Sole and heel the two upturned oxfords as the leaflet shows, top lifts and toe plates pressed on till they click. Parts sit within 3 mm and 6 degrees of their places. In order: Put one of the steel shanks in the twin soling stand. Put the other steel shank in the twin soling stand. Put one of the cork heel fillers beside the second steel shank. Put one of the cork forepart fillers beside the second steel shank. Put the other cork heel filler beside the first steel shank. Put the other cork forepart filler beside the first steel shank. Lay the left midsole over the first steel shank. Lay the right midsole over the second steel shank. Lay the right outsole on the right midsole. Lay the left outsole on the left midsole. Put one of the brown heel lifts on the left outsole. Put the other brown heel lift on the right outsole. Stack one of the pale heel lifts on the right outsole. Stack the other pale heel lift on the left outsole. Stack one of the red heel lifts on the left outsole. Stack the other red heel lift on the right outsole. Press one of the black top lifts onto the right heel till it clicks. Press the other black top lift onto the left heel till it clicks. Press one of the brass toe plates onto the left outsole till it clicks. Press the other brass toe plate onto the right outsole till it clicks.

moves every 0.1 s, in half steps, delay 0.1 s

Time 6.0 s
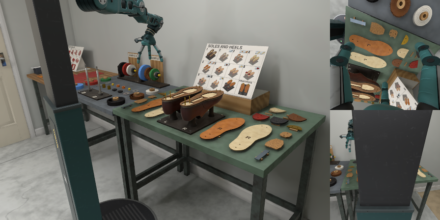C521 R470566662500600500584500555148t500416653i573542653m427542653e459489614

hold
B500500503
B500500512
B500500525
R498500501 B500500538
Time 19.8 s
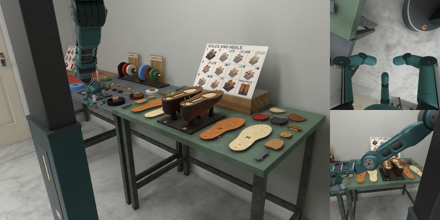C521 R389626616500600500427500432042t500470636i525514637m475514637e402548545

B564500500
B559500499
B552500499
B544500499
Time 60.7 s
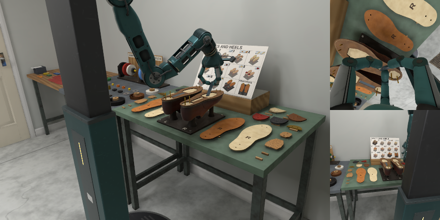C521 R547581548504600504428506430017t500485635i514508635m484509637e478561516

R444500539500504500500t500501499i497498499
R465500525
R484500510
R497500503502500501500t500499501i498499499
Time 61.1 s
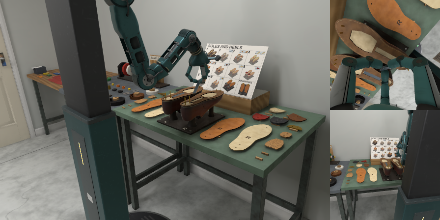C521 R536581555505600503427506432017t500485634i514508635m484509637e473562517

Ri499500500m503498498
hold
hold
R492500498t500499500
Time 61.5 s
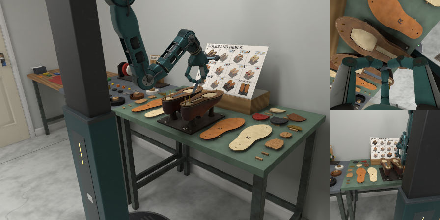C521 R536581556505600504427506432017t500484635i514508636m484509637e472562517

R487502496i498499499
R485512495t500501500
R488522498i497498498m504498497
R494524500m505497497
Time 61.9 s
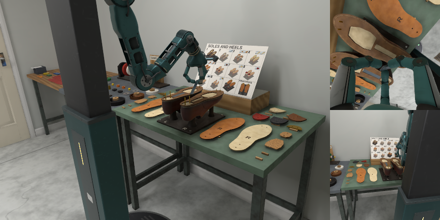C521 R534583555505600504427506432018t500484635i514508636m484509637e469563515

R498520499
hold
Rt500499500i499499500m503498498
R500500500
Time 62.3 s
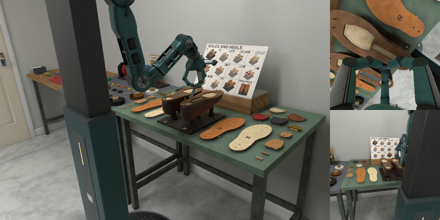C521 R533586555505600504427506432016t500485635i513508635m484509637e467563514

hold
hold
Ri498499499
R500502500t500501500m504498497
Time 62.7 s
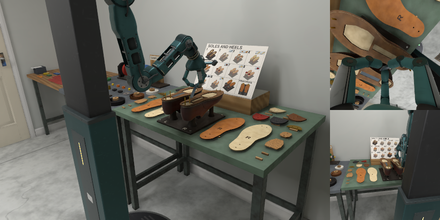C521 R533586555505600504427506432017t500484635i514508635m484509637e467563514

R500506500i497498499
R500508500
R502510501
R505514504
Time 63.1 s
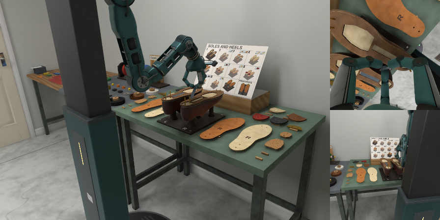C521 R533588555505600504427506432017t500485635i513508636m484509637e467563514

R513518512i498499499
R519520519500498500500t500499500i499500499m503498498
R519522519
R518526518
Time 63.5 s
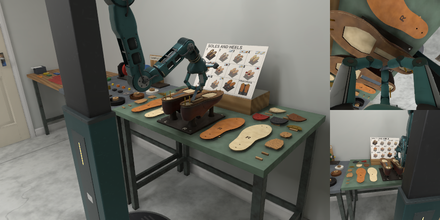C521 R536592558504600504427506432017t500485635i514508635m484509637e468563515

R516528515
R513530512
R510532509
R506532506
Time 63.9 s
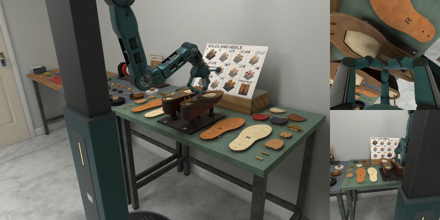C521 R539597561504600504427506431018t500484635i514508635m484509637e470563516

R503528503
R499520502
hold
R500502500
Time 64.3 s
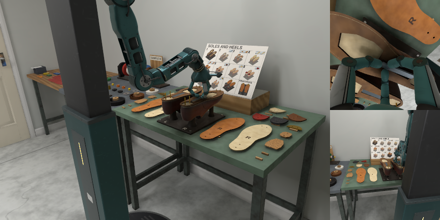C521 R540603562504600504427506431018t500484635i514508635m484509636e469563516

hold
Ri498499499m503498498
hold
Rt500498501i501500500m501500499
Rt500493501i505503501m496502500
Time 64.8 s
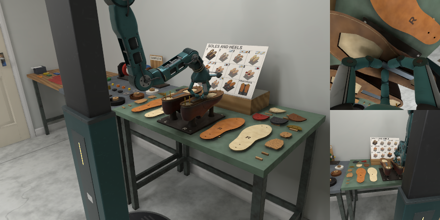C521 R540603562504600504427506432018t500484635i514508635m484509636e469563516

Rt500490501i508505501m494504500
Ri508505501m493504501
Ri507504501m494504501
Ri505503501m495503501
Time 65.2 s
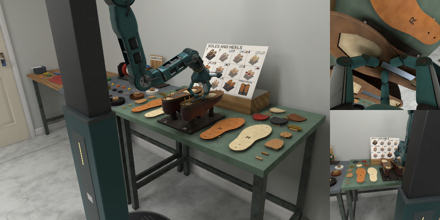C521 R540603562504600504427506432033t500474636i521512636m479512636e469563516

hold
hold
hold
hold
R498494499500498500500t500496500i505503501m495503501
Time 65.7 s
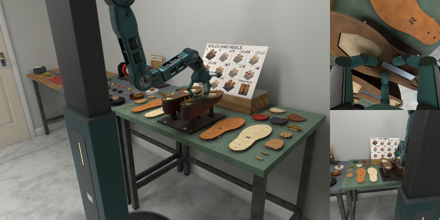C521 R540603562504600504427506432038t500473636i524514636m476514636e469563516

R495486496500494500500m494503501
R490488493498484499500i503501500m497502500
R485494489498472501500i499500500m501500500
R479498485497464503500
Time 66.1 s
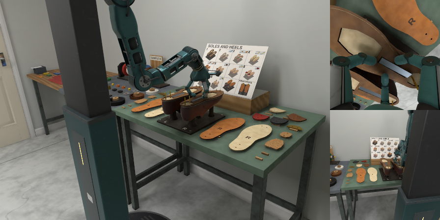C521 R538601560504600504433505426047t500470636i528516637m471516637e469563515

R477500485497462503500
R476500484495460503500
R477500485495462503500
R481502486497468503500
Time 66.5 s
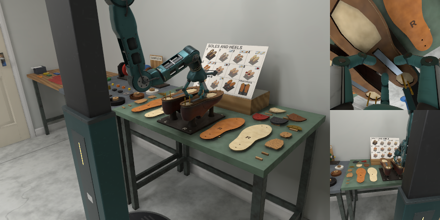C521 R533601557501600501460501408045t500469636i527515637m473515637e468563514

R486504490499476504500
R492510493499486502500
R496514499
R500510500
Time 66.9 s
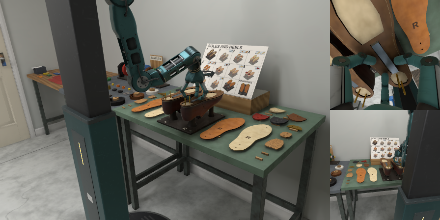C521 R531603555500600500471500404045t500469636i527515637m473515637e467563513

hold
hold
Rt500506500i495497500m505497500
Rt500512500i490494500m510494500
Rt500512500i490494500m511494500
